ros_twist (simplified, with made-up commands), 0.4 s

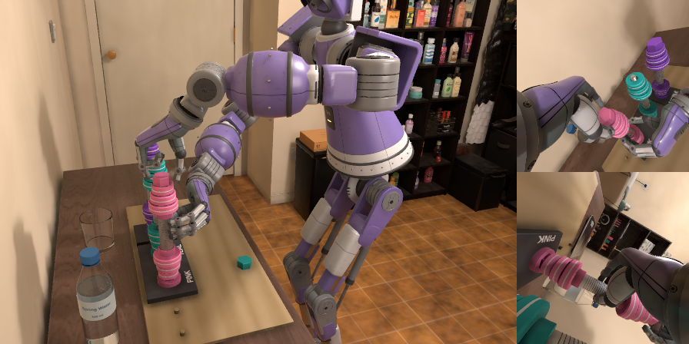R 570 302 158, 88 44 -15, -45 89 0, 26, tips 15 26 125, 21 66 126, 4 68 125, -13 66 122. L 578 304 288, 0 0 -100, -89 46 0, 29, tips 15 -16 124, 15 -77 125, 7 -43 74, -10 -40 66. Base. Camera 666 1133 677, -30 -85 -42, -95 32 3

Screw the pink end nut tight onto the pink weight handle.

right_twist: {linear: {x: 0.000, y: 0.000, z: 0.000}, angular: {x: 0.00, y: 0.00, z: 0.00}}
right_gripper: {position: 0.034}
right_thumb: {thumb_x: 0.000, thumb_y: -0.018, thumb_z: 0.001}
right_index: {index_x: 0.000, index_y: 0.017, index_z: 0.003}
right_middle: {middle_x: 0.000, middle_y: 0.010, middle_z: 0.000}
right_ring: {ring_x: 0.000, ring_y: 0.013, ring_z: 0.001}
left_twist: {linear: {x: 0.000, y: 0.000, z: -0.001}, angular: {x: 0.00, y: 0.00, z: 0.00}}
left_gripper: {position: 0.030}
left_thumb: {thumb_x: 0.000, thumb_y: 0.000, thumb_z: 0.000}
left_index: {index_x: 0.000, index_y: 0.000, index_z: 0.000}
left_middle: {middle_x: 0.000, middle_y: 0.000, middle_z: 0.000}
left_ring: {ring_x: 0.000, ring_y: 0.000, ring_z: 0.000}
cmd_vel: {linear: {x: 0.000, y: 0.000}, angular: {z: 0.000}}
